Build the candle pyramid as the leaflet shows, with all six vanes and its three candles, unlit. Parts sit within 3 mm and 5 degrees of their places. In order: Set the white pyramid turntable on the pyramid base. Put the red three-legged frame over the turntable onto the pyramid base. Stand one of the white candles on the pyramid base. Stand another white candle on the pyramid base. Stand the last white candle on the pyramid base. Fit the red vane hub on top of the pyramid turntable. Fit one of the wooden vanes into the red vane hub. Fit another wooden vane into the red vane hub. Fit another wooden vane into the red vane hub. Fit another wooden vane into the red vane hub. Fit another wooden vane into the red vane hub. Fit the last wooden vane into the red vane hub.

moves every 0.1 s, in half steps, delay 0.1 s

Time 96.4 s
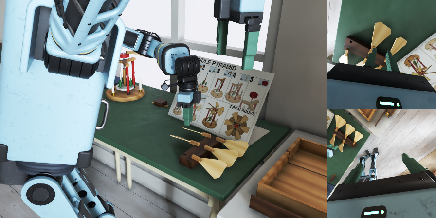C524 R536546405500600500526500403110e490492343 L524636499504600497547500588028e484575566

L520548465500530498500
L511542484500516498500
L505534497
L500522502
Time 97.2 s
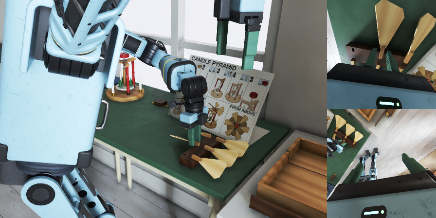C524 R536546405500600500526500403110e490492343 L527648493505600496564500577028e485580560

L500504502
L497508504498500500472
hold
hold
hold
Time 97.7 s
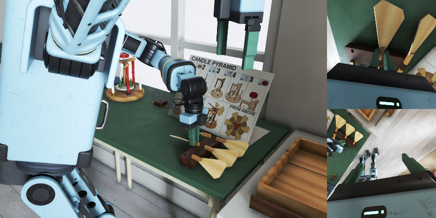C524 R536546405500600500526500403110e490492343 L527650493505600496564500577010e485580560

hold
hold
L500480502500498500500
L495460507500494500500
L483456530500482500500
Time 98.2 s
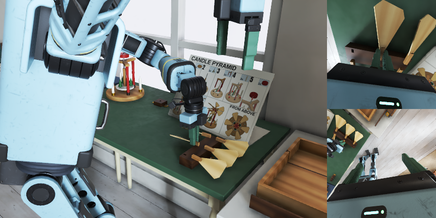C524 R536546405500600500526500403110e490492343 L527647493505600496564500577009e485578562

L471464554500466502500
L459462576500452502500
L449458591502442502500
L443454600502436502500
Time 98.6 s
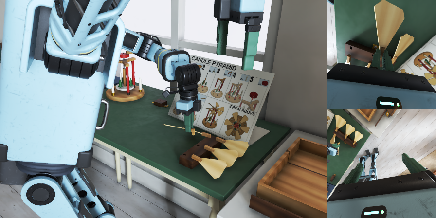C524 R536546405500600500526500403110e490492343 L520638507506600497539500592009e475575576

L441454602500432502500
L440452606500432502500
L441452604500432502500
L441452604500432502500
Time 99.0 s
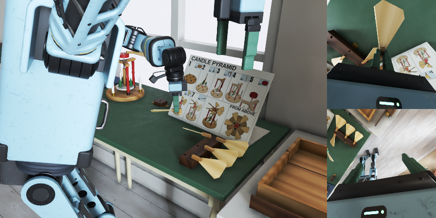C524 R536546405500600500526500403110e490492343 L508627529506600500489501599009e456568593

L441454604502432502500
L443452604502432502500
L440452606500432500500
L441452604500434500500
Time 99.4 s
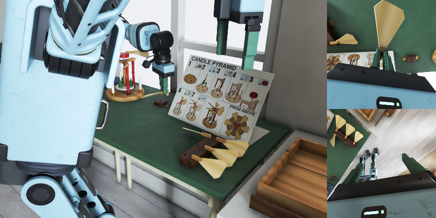C524 R536546405500600500526500403110e490492343 L496617553504600503441500581009e433557604

L441452604500434502500
L443452602500434502500
L441452604500434502500
L441452602500434500500
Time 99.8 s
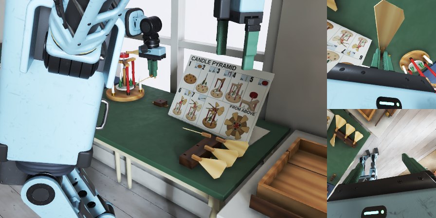C524 R536546405500600500526500403110e490492343 L484606576502600504409500542009e410543605

L441452602500432500500
L441452602500432500500e425466478
L441452604500432500500e437472476
L441452602498434500500e449476478
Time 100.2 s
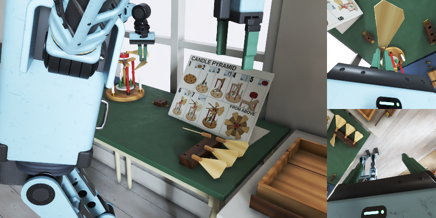C524 R536546405501600500526500403110e490492343 L472595598500600504400500491009e393534601

L441454600498434502500
L443448602500434500500
L441460600500436500500
L449476589502442500500
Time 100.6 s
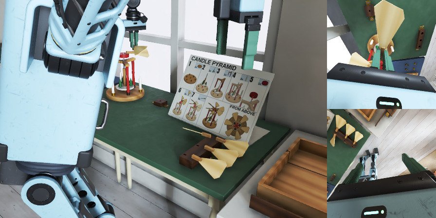C524 R536546405500600500526500403110e490492343 L459585621498600502417500444009e386530597

L458500574502452500500
L477530543502472500500
L492552515
L500552500
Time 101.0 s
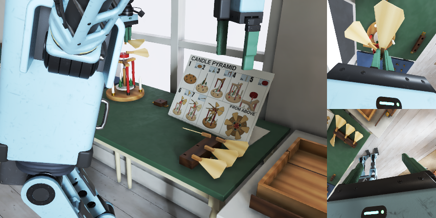C524 R536546405500600500526500403110e490492343 L452588634498600502437500422009e386530597

L502538498
L500524500500500500500
L500512500
L500506500
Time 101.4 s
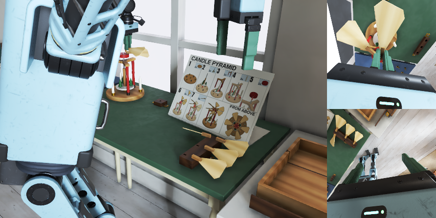C524 R536546405500600500526500403110e490492343 L452595634497600502437500422009e386530597

hold
hold
hold
L500500498
L502504498e498508500
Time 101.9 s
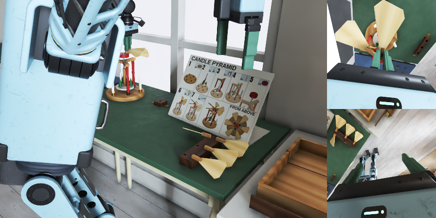C524 R536546405500600500526500403110e490492343 L453596634498600502437500423009e386530597

L502508498
L502510500
L500510500
L500510500
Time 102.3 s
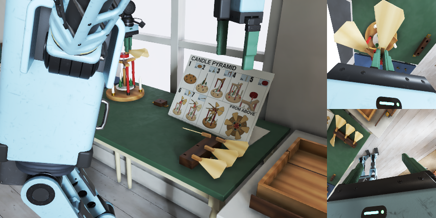C524 R536546405500600500526500403110e490492343 L453598634498600502437500423009e386531597

L500510500
L500510500
L500510500
L500508500
